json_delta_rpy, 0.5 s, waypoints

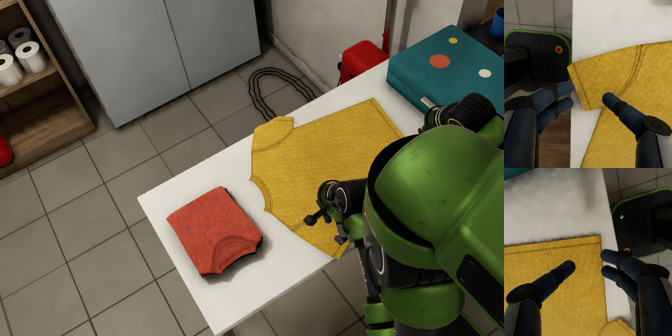R 384 -183 87, 0 1 -100, -98 19 0, 31, tips 0 -25 145, 12 24 146, -12 24 146. L 357 135 86, 0 0 -100, 100 0 0, 35, tips 0 27 146, 12 -25 146, -12 -25 146. Base. Camera -92 488 1136, 55 -22 -81, -51 -85 -12

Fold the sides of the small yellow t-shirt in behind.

{"right": {"position": {"x": 1.9, "y": 1.0, "z": -69.1}, "rotation": {"roll": -0.4, "pitch": -0.1, "yaw": 0.0}, "thumb": {"thumb_x": 0.0, "thumb_y": -0.3, "thumb_z": 0.1}, "index": {"index_x": 0.0, "index_y": -0.4, "index_z": 0.2}, "middle": {"middle_x": 0.0, "middle_y": -0.4, "middle_z": 0.2}}, "left": {"position": {"x": -0.8, "y": 6.9, "z": -68.7}, "rotation": {"roll": 0.4, "pitch": 0.4, "yaw": 0.0}, "thumb": {"thumb_x": 0.0, "thumb_y": 0.3, "thumb_z": 0.1}, "index": {"index_x": 0.0, "index_y": -0.4, "index_z": 0.1}, "middle": {"middle_x": 0.0, "middle_y": -0.4, "middle_z": 0.1}}}
